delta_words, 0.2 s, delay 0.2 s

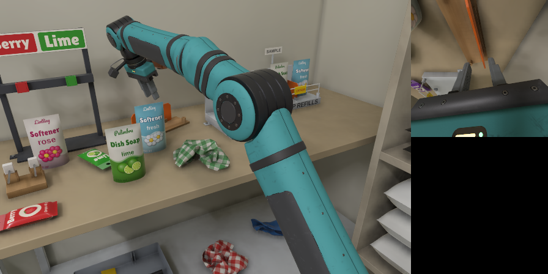R -194 328 1036, 25 94 24, -71 0 70, 35. Base. Camera 457, -1 43 90, 100 2 0

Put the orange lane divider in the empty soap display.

R left 6 down 16 away 1 tipaway 0 B500500500
